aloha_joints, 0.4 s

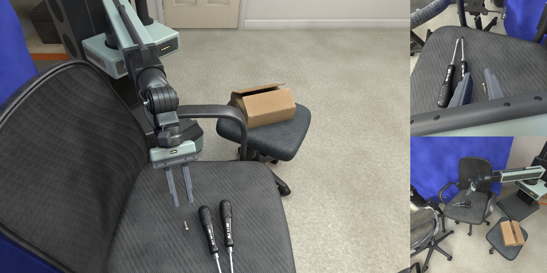R joints 23 73 -5 -50 8, 744 -306 649, 57 -31 -76, -47 -88 0, 26. Torso joints 344. Camera 1037 -524 1251, -49 50 -72, 71 70 0
[0.394, 0.073, -0.084, -0.872, 0.132, 0.24, 0.344]

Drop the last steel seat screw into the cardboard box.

[0.394, 0.075, -0.083, -0.881, 0.131, 0.24, 0.308]
